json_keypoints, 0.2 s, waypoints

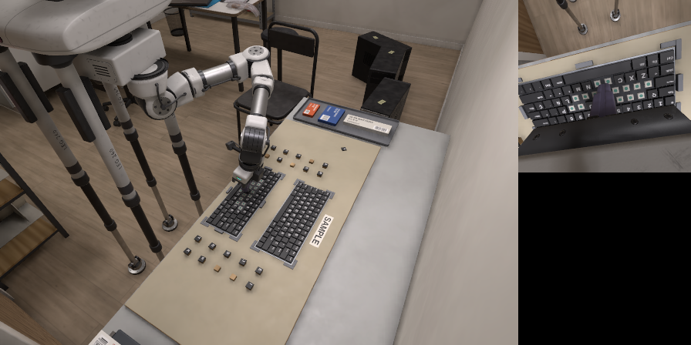R 548 -34 29, -21 1 -98, 10 99 -1, 0. Base. Camera 921 -640 807, -33 62 -71, 91 42 -5
{"arm": {"points": [572.8, -36.3, 146.7, 547.1, -44.4, 29.3, 549.2, -24.5, 29.2]}, "base": [0.0, 0.0, 0.000]}

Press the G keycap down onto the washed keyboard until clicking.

{"arm": {"points": [574.1, -34.2, 154.7, 547.1, -58.6, 37.4, 551.9, -6.8, 37.1]}}
